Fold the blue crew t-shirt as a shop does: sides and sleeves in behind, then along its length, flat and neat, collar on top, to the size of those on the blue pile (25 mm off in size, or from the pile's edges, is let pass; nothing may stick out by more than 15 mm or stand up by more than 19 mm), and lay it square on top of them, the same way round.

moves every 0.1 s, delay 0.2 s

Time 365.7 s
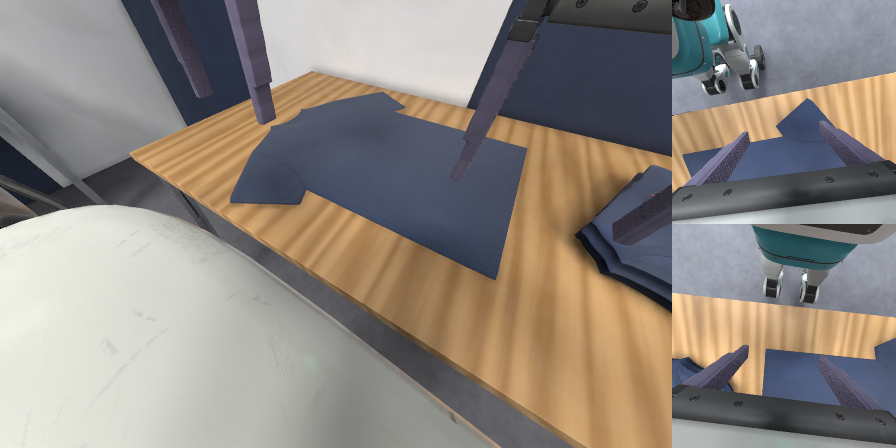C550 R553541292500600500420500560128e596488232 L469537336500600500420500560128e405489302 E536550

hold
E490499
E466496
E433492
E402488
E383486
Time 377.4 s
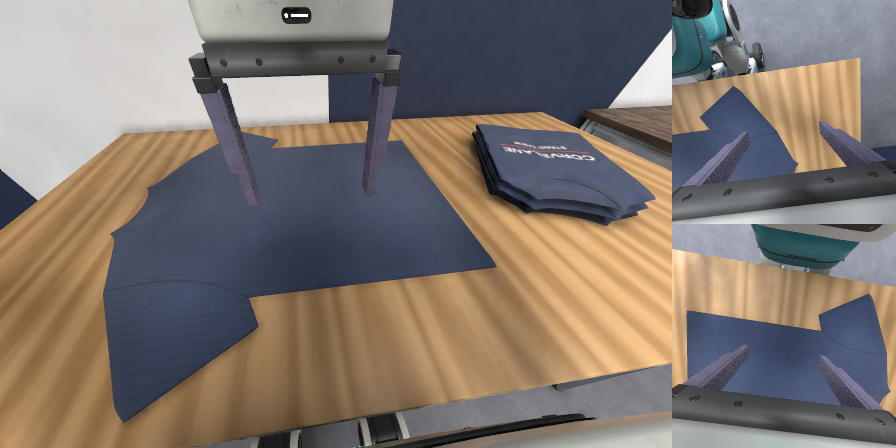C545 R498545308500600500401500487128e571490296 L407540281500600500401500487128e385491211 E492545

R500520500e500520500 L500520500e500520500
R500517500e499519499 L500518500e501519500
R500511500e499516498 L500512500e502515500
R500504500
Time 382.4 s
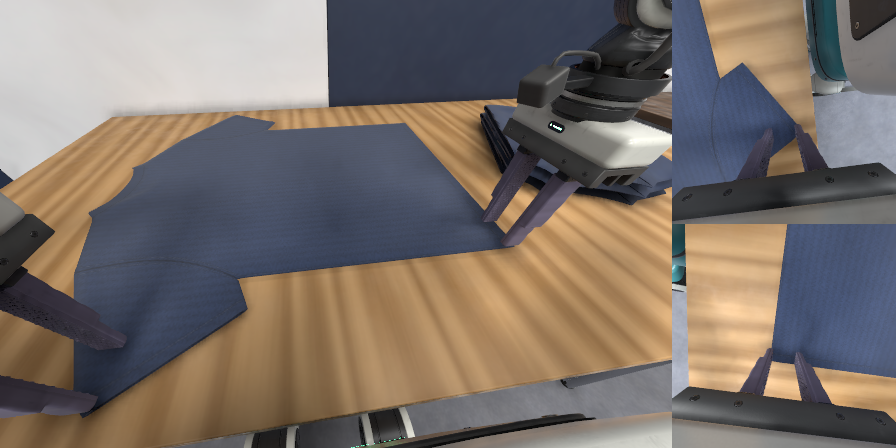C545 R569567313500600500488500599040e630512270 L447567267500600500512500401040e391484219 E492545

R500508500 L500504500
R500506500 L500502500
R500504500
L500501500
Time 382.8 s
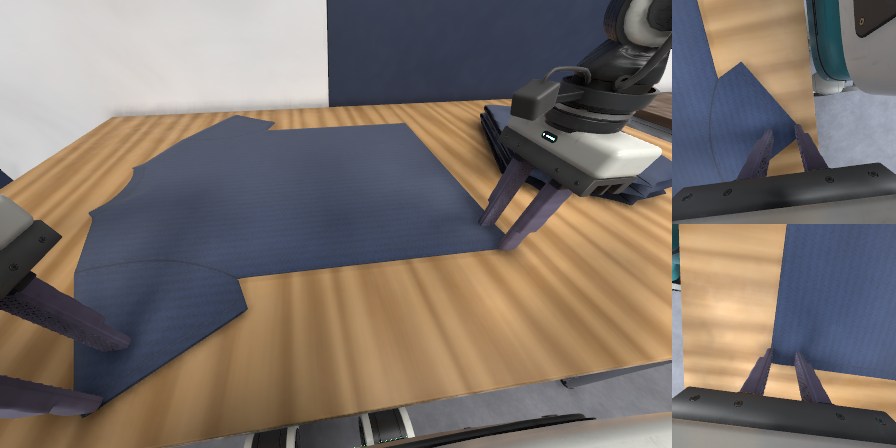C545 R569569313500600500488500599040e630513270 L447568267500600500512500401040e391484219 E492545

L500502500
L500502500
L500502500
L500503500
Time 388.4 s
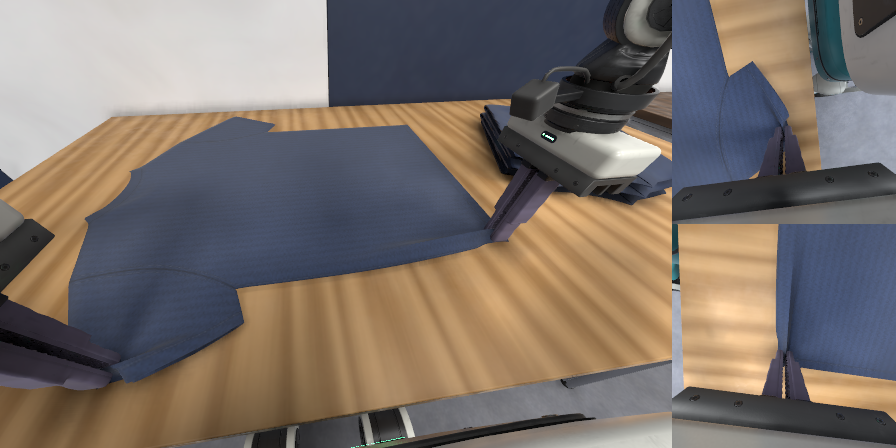C545 R569569313500600500488500599005e630513270 L447566267501600503512503401005e390485217 E492545

R500495502 L499483506504500499500
R500494502 L499482507504500499500
R500494503 L499481509504500499500
R500494503 L499480511505500499500
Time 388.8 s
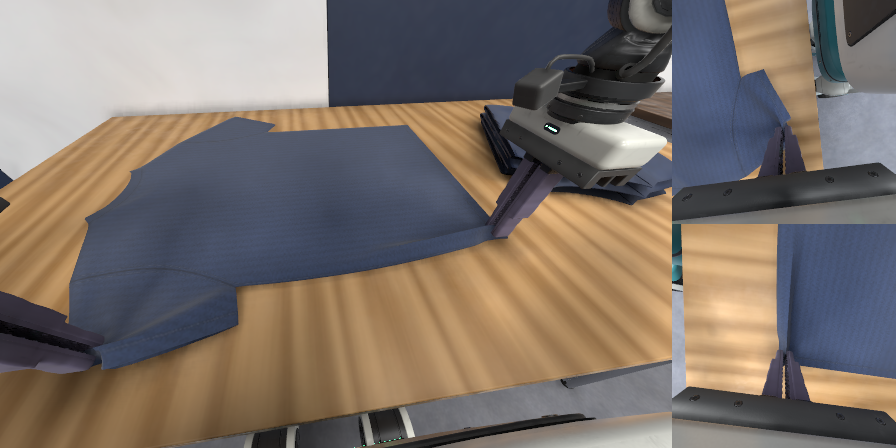C545 R569566314500600500488500599005e629512271 L446558269503600509512509401005e389486213 E492545

R499494504 L498479513505500499500
R499494505 L498478516506500499500
R499494506 L498479518506500499500
R499493506 L497479520506500499500
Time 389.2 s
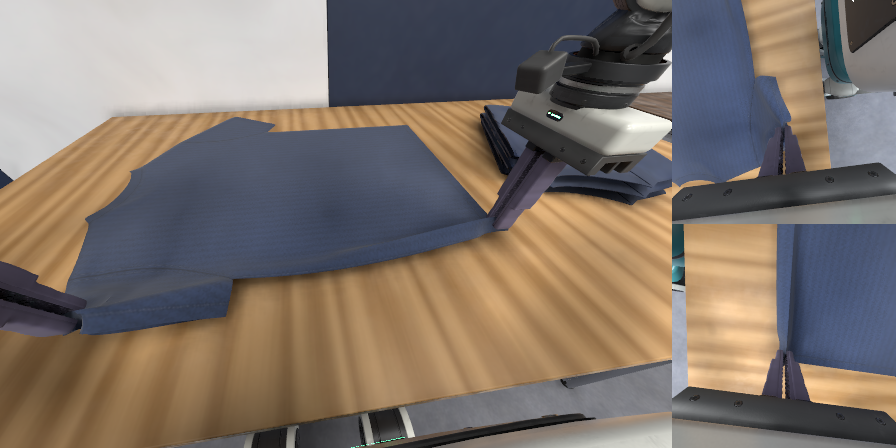C545 R569564316500600500488500599005e628511271 L446550274504599515512515402005e389486212 E492545

R499493507 L497479523506500498500
R499494508499500500500 L497480525507500498500
R499495509 L496482528507500499500
R499495510498500500500 L496483530507500499500
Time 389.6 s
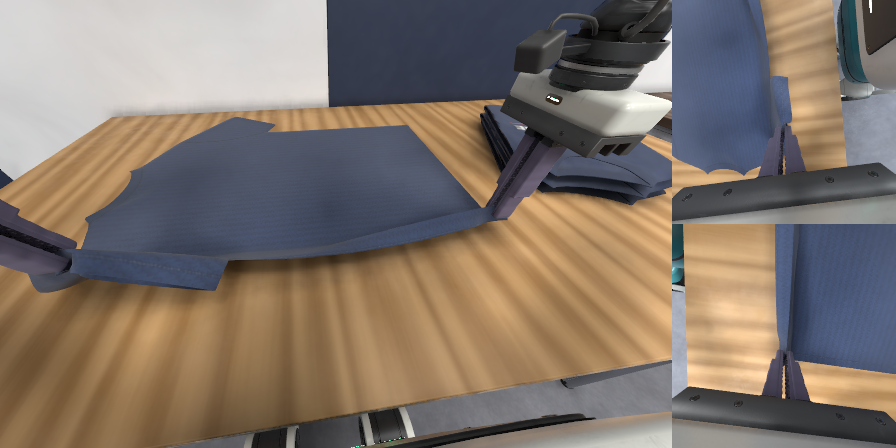C545 R569561319500600499488501599005e626509274 L445539285507596526513525404005e390485213 E492545

R499495510497500500500 L496484532507500498500
R499495511496500499500 L496487534508500498500
R499496511496500499500 L496490536508500498500
R498497511496500499500e487492510 L495492537
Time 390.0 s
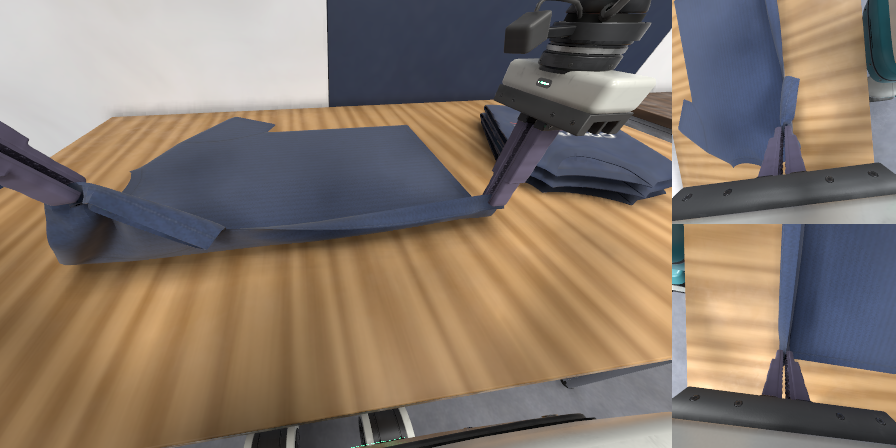C545 R568558324501600495488505599005e622507278 L443533299510593535514534407005e391483217 E492545

R498498512496500499500e487492510 L495494537503500499500
R499498512496501500500 L495498538e506496526
R499499512496500500500 L495501538e503501532
R499500512496500499500 L495504537500500501500e502505533
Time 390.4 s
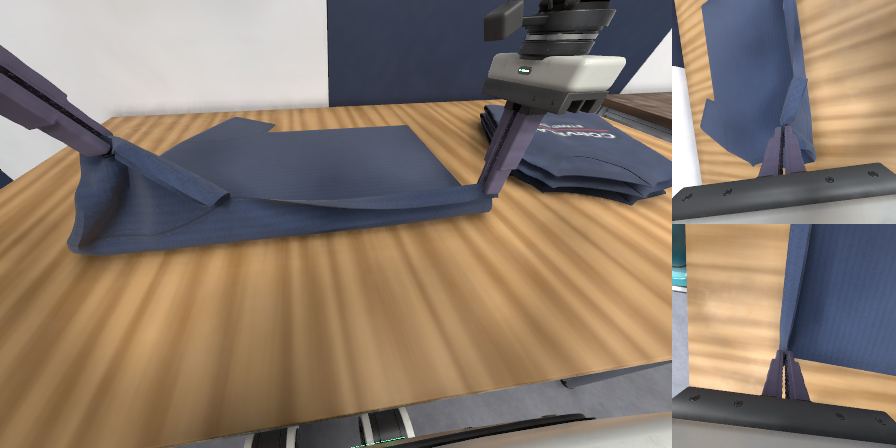C545 R567557329501599488488512599005e617504282 L441530316511591540514538409005e394481227 E492545

R498501511496500499500 L495506535e501507532
R498502511496500499500 L496509534e502507528
R499502510496500499500 L496512533e502508527
R499503509496500500500 L496514531e501511526
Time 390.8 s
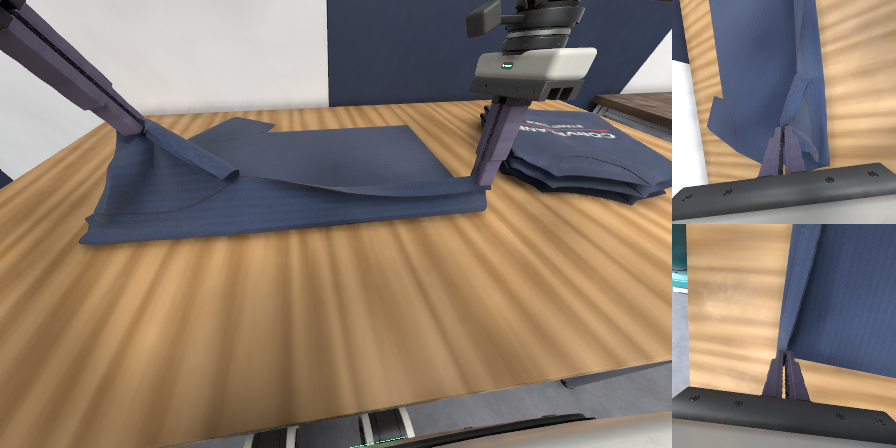C545 R567557334502598481488519598005e611503288 L439533332511591539514538408005e395484241 E492545

R499504509496500500500 L496516528e502511523
R499504509496500499500 L497517526e500513522
R499504508496500499500 L497518524e500513521
R499505506497500499500 L497520521e501510517
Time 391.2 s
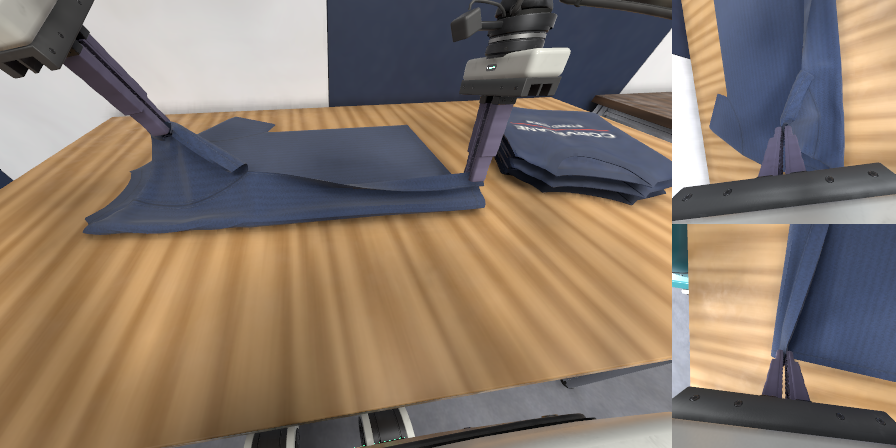C545 R566559338503597475489525596005e605504292 L437540345511591539514538408005e396489252 E492545

R500505505497500500500 L498520518500500500500e502508514
R500505505497500500500 L498520515
R499506505497500499500 L498520513
R499505504497500499500 L499519512
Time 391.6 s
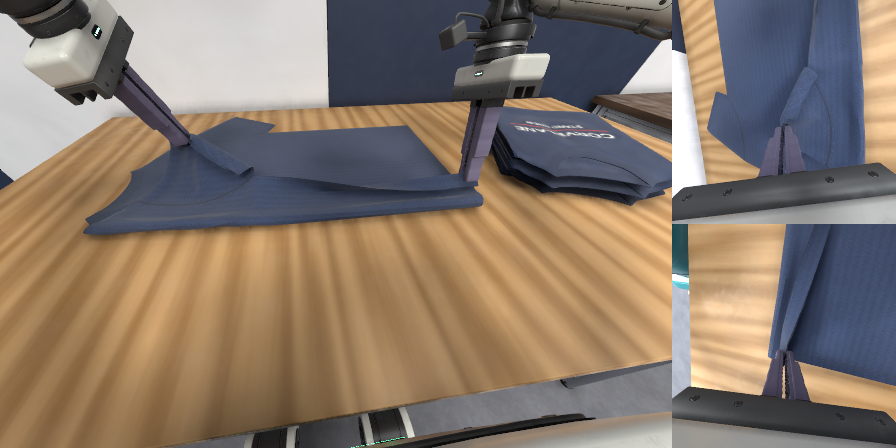C545 R566561340503595470489530595005e601506296 L436549353510592539514537408005e397493259 E492545

R500505503497500500500 L499519510
R500505502497500500500 L499518508
R500504502 L499517506
R500504502498500499500 L499516504
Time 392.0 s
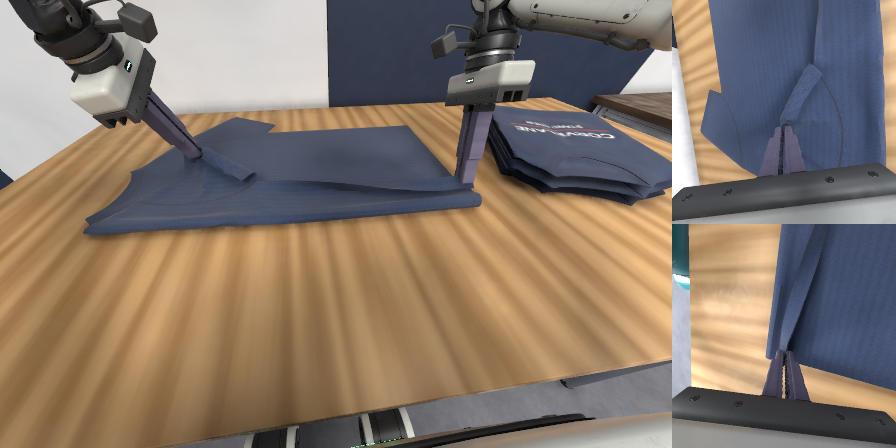C545 R566564342504594465489535593005e598507299 L436557358510591539514538408005e398496263 E492545

R500504501498500500500 L500514503
R500504500498500500500 L500512503
R500503500 L500511502
R500502501499500500500
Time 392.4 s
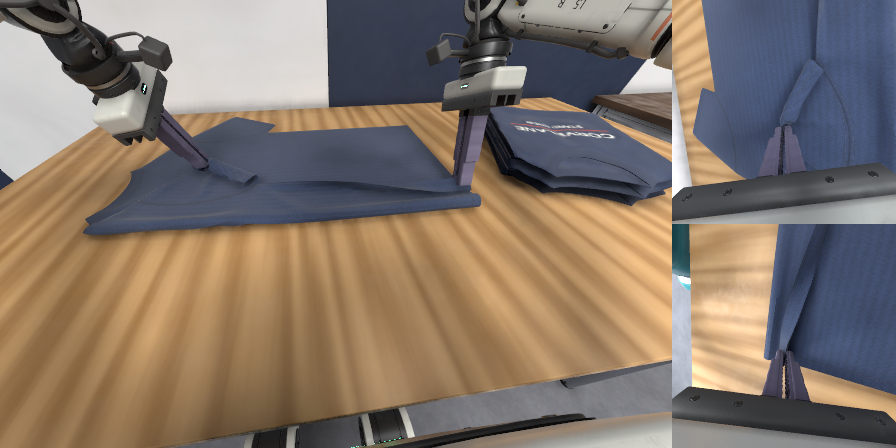C545 R566565342504593463489538592005e596509300 L436564360511591539514538408005e398498265 E492545

L499502500
hold
hold
hold
hold
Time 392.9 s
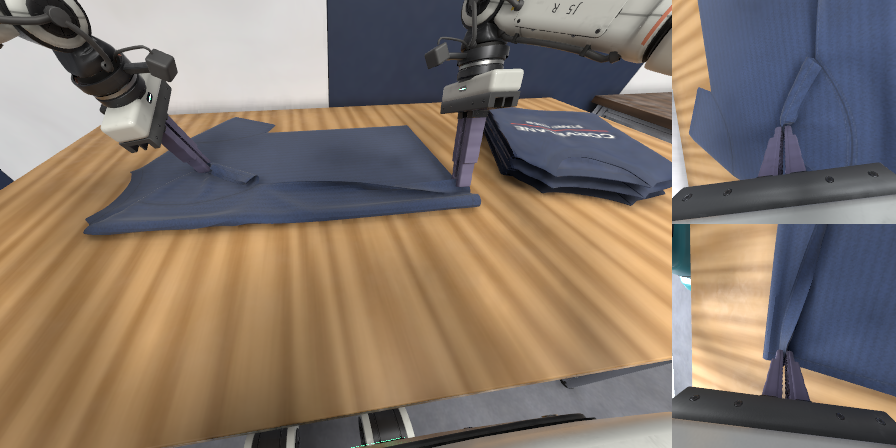C545 R566566343504592462489538592005e595509301 L435566360511591539514538408005e397498265 E492545

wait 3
L501500497
L501500494
L500501493
R500501500 L500501493
L501501494499500500500
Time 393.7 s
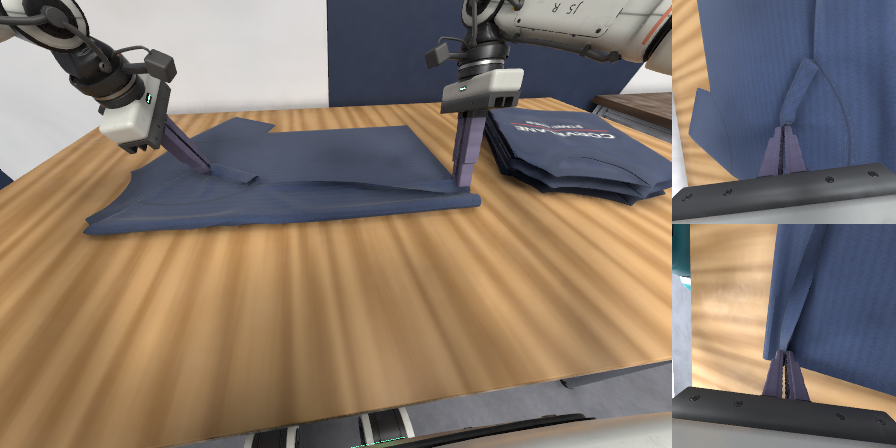C545 R566566343504592462489538592005e595509301 L436566358510591539514538409005e396498264 E492545

R500501500 L501501494
hold
L500500499
hold
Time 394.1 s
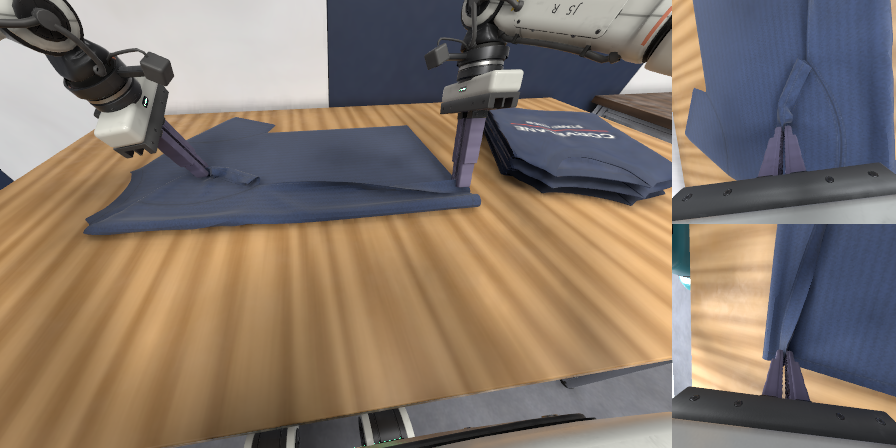C545 R566566343504592462489538592005e595509301 L436566355510592539514537408005e396497262 E492545

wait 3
R500500499500500500525 L500500500500500500525
hold
R500500500
hold
hold
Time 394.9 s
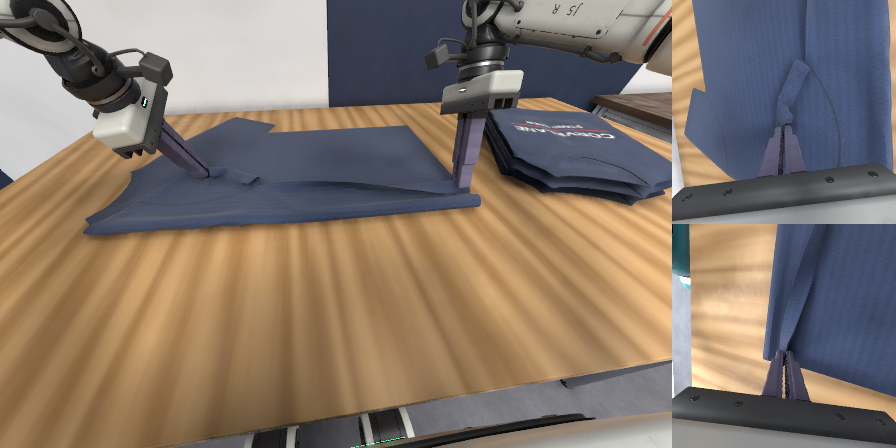C545 R566566342504592462489538592024e596509301 L436566355510592539514537408007e396497262 E492545

hold
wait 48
R500500503502500500500 L501500503501500499500
R499500506503500500500 L503500507503500499500
R499500507504500500500 L503499509503500499500e500504503
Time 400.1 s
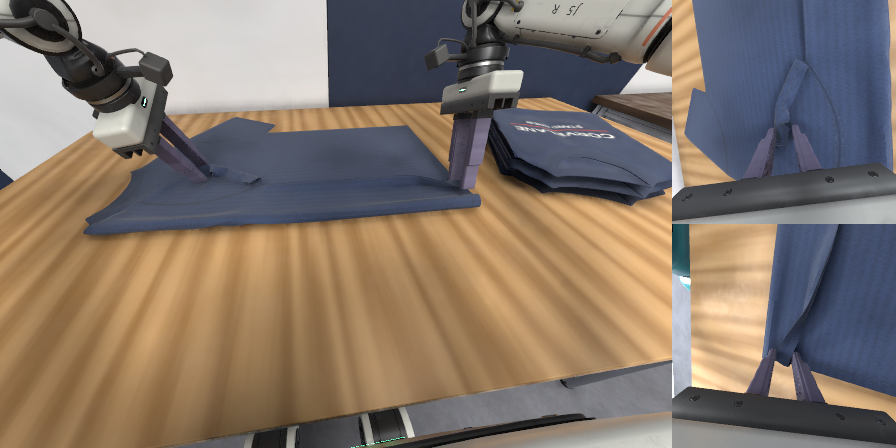C545 R566566343504593462489538592030e596509301 L436566356511592539514537408030e396498262 E492545

R499500508505500501500 L503499510503500499500e500504504
R499500509506500501500 L504499511504499499500e501503503
R499500510506500500500 L505499512504499499500
R499500511506500500500 L505499513504500499500
